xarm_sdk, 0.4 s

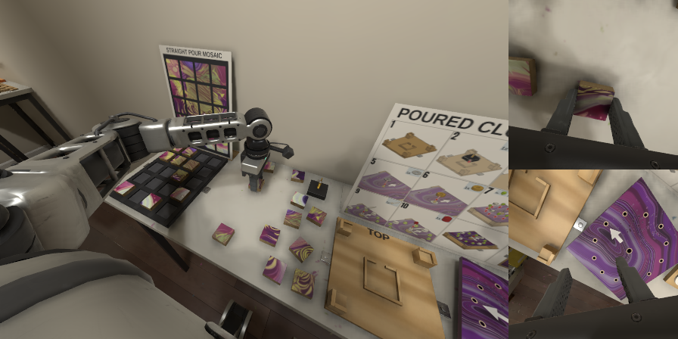R 297 -324 131, 0 0 -100, 69 -72 0, 58. L 452 183 21, 0 0 -100, -100 -6 0, 41. Base. Head 25 44. Camera 115 35 433, 65 30 -69, 42 -91 0
right.set_servo_cartesian([296.6, -324.2, 131.3, -179.9, -0.1, 43.8])
right.set_gripper_position(446)
left.set_servo_cartesian([452.1, 183.4, 21.0, 180.0, -0.2, -86.7])
left.set_gripper_position(315)
base.move(0.0, 0.0, 0.0)
head.move(25.0, 43.9)

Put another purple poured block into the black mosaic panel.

right.set_servo_cartesian([296.5, -324.2, 131.3, -179.8, -0.1, 43.9])
left.set_servo_cartesian([427.7, 236.6, 64.2, 180.2, -0.2, -73.3])
left.set_gripper_position(238)
head.move(24.9, 43.9)
